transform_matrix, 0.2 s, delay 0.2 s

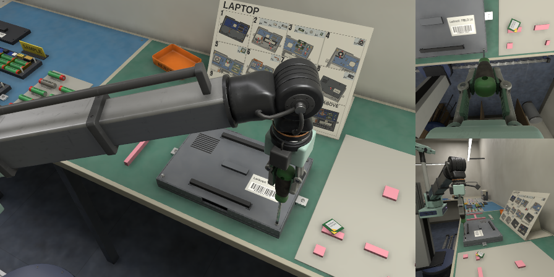R 388 -739 202, 0 0 -100, -7 -100 0, 31. Base. Camera -59 -847 820, 58 35 -74, 46 -88 -6
matrix: 0.998 -0.066 -0.003 0.388 -0.066 -0.998 -0.003 -0.739 -0.003 0.003 -1.000 0.202; gripper: 0.031
base: 0.000 0.000 0.000

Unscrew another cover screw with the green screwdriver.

matrix: 0.461 0.887 0.002 0.392 0.887 -0.461 -0.003 -0.739 -0.002 0.003 -1.000 0.201; gripper: 0.022
